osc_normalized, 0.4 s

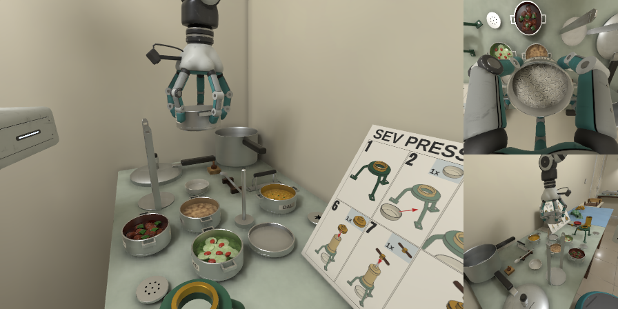R 452 280 279, -8 -3 -100, 56 82 -7, 96, tips 0 -58 147, 54 -18 146, 32 45 146, -33 44 146, -54 -19 146. Base. Camera 505 -295 373, 3 94 -33, 100 -4 -2

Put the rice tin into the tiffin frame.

[-0.459, 0.353, 0.098, 0.000, 0.000, 0.000, -0.03, 0.000, 0.000, 0.000, 0.000, 0.000, 0.000, 0.000, 0.000, 0.000, 0.000, 0.000, 0.000, -0.007, 0.007, 0.000, 0.000, 0.000, 0.000]
